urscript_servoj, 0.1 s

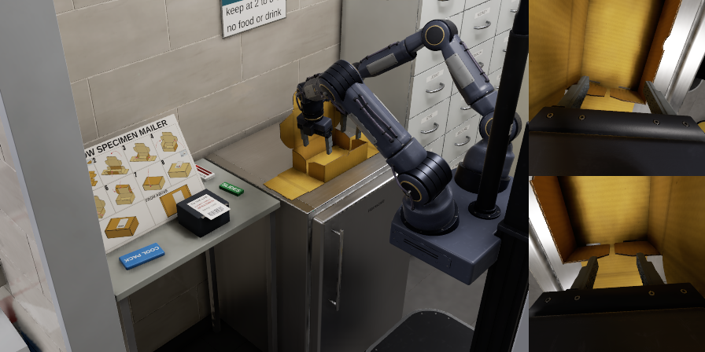R joints -15 51 -6 78 -19 55 -68, 560 -114 80, 2 0 -100, 100 -1 2, 59. L joints -3 47 13 81 -22 56 -58, 545 82 106, 1 -20 -98, -99 -12 1, 84. Torso joints 550. Base. Camera -647 1437 1122, 62 -58 -53, -69 -72 -2
servoj([-0.2578, 0.8848, -0.1018, 1.3628, -0.3233, 0.9652, -1.1806]) # right
rq_move(118) # right
servoj([-0.0502, 0.8185, 0.2353, 1.4200, -0.3892, 0.9716, -1.0039]) # left
rq_move(59) # left
set_torso([0.550])
set_base([0.000, 0.000, 0.0000])

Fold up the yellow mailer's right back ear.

servoj([-0.2478, 0.9162, -0.1025, 1.3431, -0.3205, 0.9764, -1.1867]) # right
rq_move(115) # right
servoj([-0.0389, 0.7832, 0.1822, 1.4490, -0.3803, 0.9579, -0.8988]) # left
set_base([0.000, 0.000, 0.0002])
